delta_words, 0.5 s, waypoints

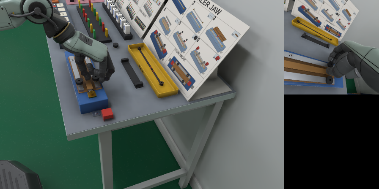R -122 483 603, 0 100 -1, 100 0 7, 26, tips 19 34 149, 31 78 150, 8 79 150, -13 49 79. Base. Camera 1361, 5 68 73, 100 -7 0

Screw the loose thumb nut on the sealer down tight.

R right 1 near 2 ccw 36 close 1t500500500i500500500m500501500r500500500 B500500500
